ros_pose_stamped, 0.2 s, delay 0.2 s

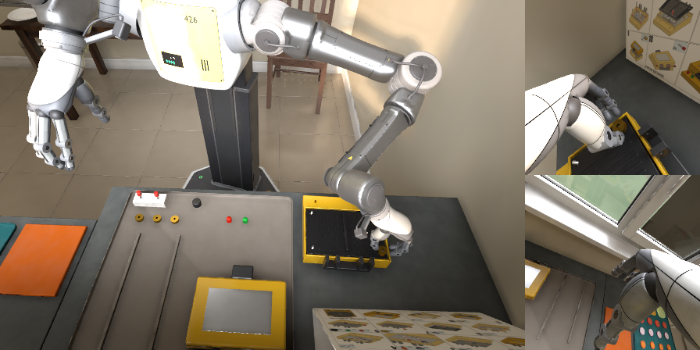R 561 38 442, 0 0 -100, 100 0 0, 104, tips 9 -10 133, 25 112 135, 7 113 135, -11 113 131. L 398 657 76, 1 0 -100, 13 -99 0, 27, tips 15 -29 135, 25 -72 136, 7 -72 135, -11 -44 71. Base. Camera 857 467 836, -61 -20 -77, -30 95 0
right_pose: {position: {x: 0.5609, y: 0.0380, z: 0.4425}, orientation: {x: 0.707, y: 0.707, z: -0.001, w: 0.001}}
right_gripper: {position: 0.1037}
right_thumb: {thumb_x: 0.0088, thumb_y: -0.0100, thumb_z: 0.1331}
right_index: {index_x: 0.0249, index_y: 0.1122, index_z: 0.1349}
right_middle: {middle_x: 0.0065, middle_y: 0.1127, middle_z: 0.1353}
right_ring: {ring_x: -0.0114, ring_y: 0.1131, ring_z: 0.1314}
left_pose: {position: {x: 0.3978, y: 0.6571, z: 0.0760}, orientation: {x: 0.998, y: 0.067, z: 0.007, w: 0.001}}
left_gripper: {position: 0.0270}
left_thumb: {thumb_x: 0.0149, thumb_y: -0.0288, thumb_z: 0.1345}
left_index: {index_x: 0.0254, index_y: -0.0719, index_z: 0.1357}
left_middle: {middle_x: 0.0070, middle_y: -0.0721, middle_z: 0.1354}
left_ring: {ring_x: -0.0107, ring_y: -0.0437, ring_z: 0.0707}
base: {forward: 0.0000, left: 0.0000, turn_left: 0.000}

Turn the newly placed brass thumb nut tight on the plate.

right_pose: {position: {x: 0.5615, y: 0.0377, z: 0.4422}, orientation: {x: 0.707, y: 0.707, z: -0.001, w: 0.000}}
left_pose: {position: {x: 0.3990, y: 0.6547, z: 0.0673}, orientation: {x: 0.976, y: 0.219, z: 0.000, w: -0.003}}
left_gripper: {position: 0.0167}
left_thumb: {thumb_x: 0.0157, thumb_y: -0.0319, thumb_z: 0.1341}
left_index: {index_x: 0.0255, index_y: -0.0639, index_z: 0.1358}
left_middle: {middle_x: 0.0070, middle_y: -0.0655, middle_z: 0.1354}
left_ring: {ring_x: -0.0107, ring_y: -0.0436, ring_z: 0.0715}
